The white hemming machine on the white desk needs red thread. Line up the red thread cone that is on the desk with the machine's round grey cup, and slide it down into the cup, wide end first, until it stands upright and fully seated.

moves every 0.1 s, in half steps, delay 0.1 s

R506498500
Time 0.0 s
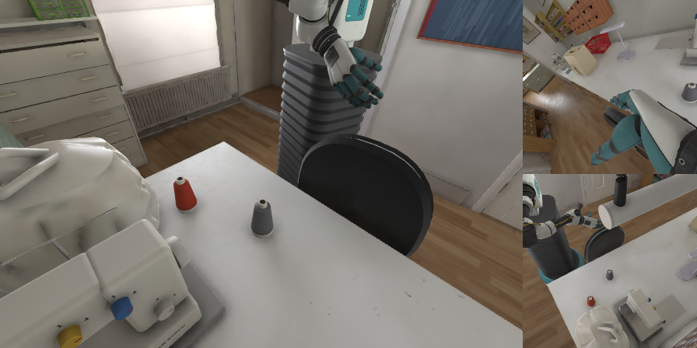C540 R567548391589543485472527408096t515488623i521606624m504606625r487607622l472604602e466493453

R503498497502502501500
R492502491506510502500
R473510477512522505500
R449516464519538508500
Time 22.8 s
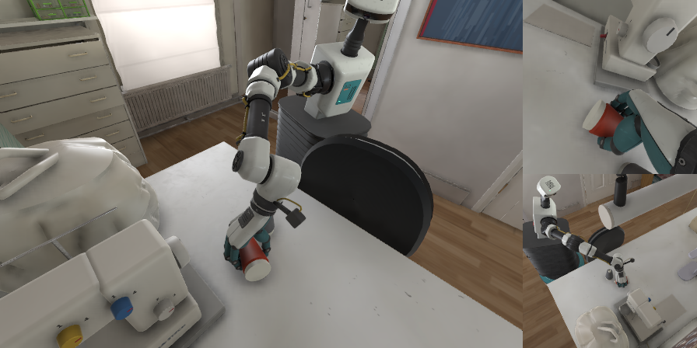C540 R493629322516598491407512465046t515516624i521578625m504576625r488574622l472588610e505549412

R498516475499522502500
R499512492499514502500
R499508502499508502500
hold
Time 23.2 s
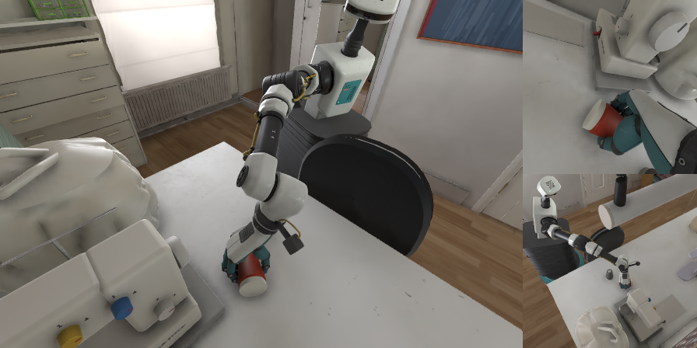C540 R492633316513599489403510478046t515516624i521577625m504576625r488574622l472588610e514558405

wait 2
R502498504t501524495i500487498m500492498r500496499
R502496504t500508499i500496500m500497500r500499500
Rt500499500i500501500m500501500r500501500
Rt500497500i500503500m500503500r500503500l500503499
Rt500496500i500505500m500505500r500505500l500505498
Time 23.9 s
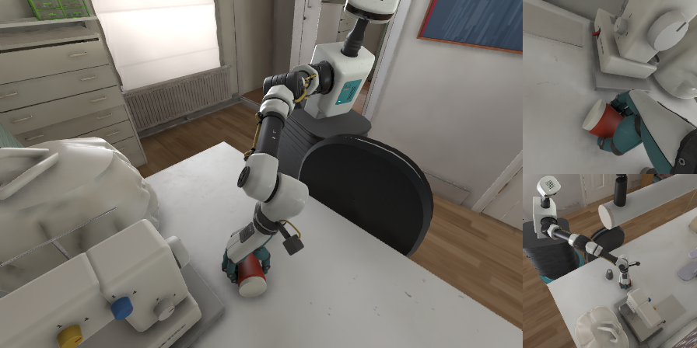C540 R492633316513599489403510479048t515514624i521578626m504576626r488575622l472588610e515559405

Rt500487500i500514500m500515500r500515500l500511496
Rt500490500i500511500m500512500l500508497
R500492506i500506500l499505498
R500478506t500499500l500499500
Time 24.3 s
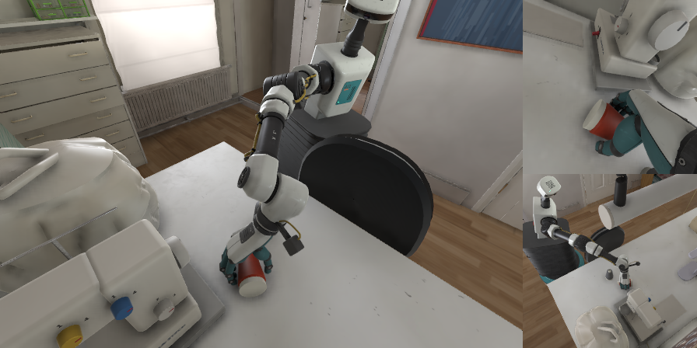C540 R492633316513599489403510479071t514504625i521590626m504589626r488588622l473595607e515559405

R499460504l500496502
R499438507498504499500
R498426509497510495500l500497501
R500432513495520488500l500499500
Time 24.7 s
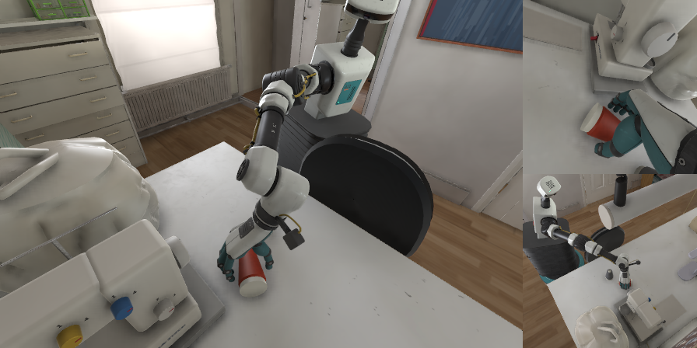C540 R492627316513599488403510479073t514503625i521591626m504591626r488591622l472593608e514556406

R500448513491528482500
R501468511491534479500l500499500
R502478510493536478500
R503484508493536478500
